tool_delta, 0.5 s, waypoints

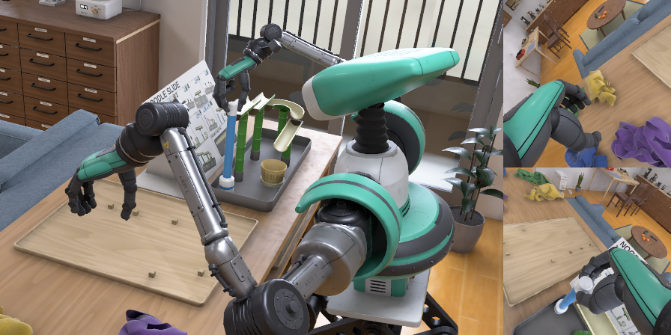R 6 694 1630, 4 97 -23, -97 -2 -25, 18, tips 15 28 124, 25 61 126, 6 60 124, -10 43 56, -22 41 51. L -192 605 949, 0 100 1, 95 0 -32, 50, tips 15 -14 124, 21 -79 126, 4 -80 125, -12 -80 122, -27 -82 109. Base. Camera 975, 4 47 88, 100 -9 0

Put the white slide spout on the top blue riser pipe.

R500500500500500500507t500497500i500503500m500503500r500499499l501499501 L501499500500499501501t500501500i500500500m500500500r500500500 B500501500
